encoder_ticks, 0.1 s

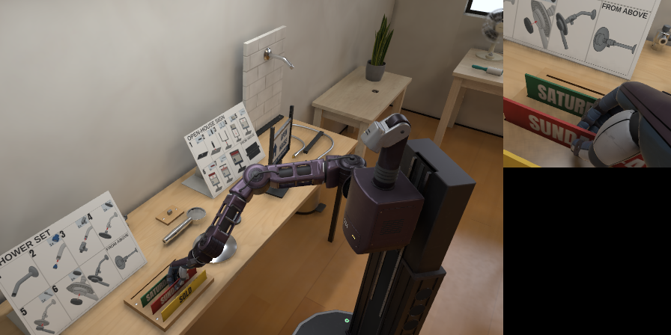R joints 85 16 -122 65 49 -45 139, 674 -70 49, 30 41 -86, 69 -72 -10, 8, tips 13 31 104, 18 50 105, 3 52 105, -11 52 102, -23 54 92. Torso joints 628. Base. Camera 634 843 1161, -18 -80 -58, -98 20 3
3020,2231,659,2790,2607,1538,3629,8,13,31,104,18,50,105,3,52,105,-11,52,102,-23,54,92,628,0,0,2048

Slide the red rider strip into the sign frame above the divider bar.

3021,2232,659,2791,2607,1538,3629,4,12,32,104,18,47,105,3,47,105,-11,46,102,-23,49,92,628,0,0,2048
